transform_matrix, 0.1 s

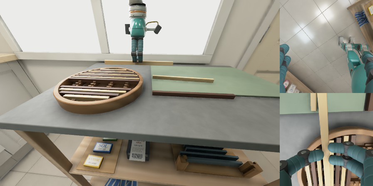R 461 -354 93, 0 0 -100, -65 76 0, 6, tips 0 -13 129, 12 11 131, -12 11 130. L 321 403 312, 0 -1 -100, 0 -100 1, 126, tips 0 75 145, 12 -74 147, -12 -74 147. Base. Head -46 33. Camera 170 -64 196, 59 -61 -54, -72 -70 0
right matrix: -0.762 -0.648 -0.002 0.461 -0.648 0.762 0.000 -0.354 0.002 0.001 -1.000 0.093; gripper: 0.006; thumb: 0.000 -0.013 0.129; index: 0.012 0.011 0.131; middle: -0.012 0.011 0.130
left matrix: 1.000 0.002 -0.002 0.321 0.002 -1.000 -0.006 0.403 -0.002 0.006 -1.000 0.312; gripper: 0.126; thumb: 0.000 0.075 0.145; index: 0.012 -0.074 0.147; middle: -0.012 -0.074 0.147
base: 0.000 0.000 0.000
head: -0.800 0.567

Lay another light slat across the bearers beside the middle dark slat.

right matrix: -0.768 -0.640 0.000 0.482 -0.640 0.768 0.003 -0.295 -0.002 0.002 -1.000 0.091; gripper: 0.000; thumb: 0.000 -0.007 0.126; index: 0.012 0.007 0.129; middle: -0.012 0.007 0.128
left matrix: 1.000 0.002 -0.002 0.321 0.002 -1.000 -0.007 0.403 -0.002 0.007 -1.000 0.312
head: -0.799 0.567
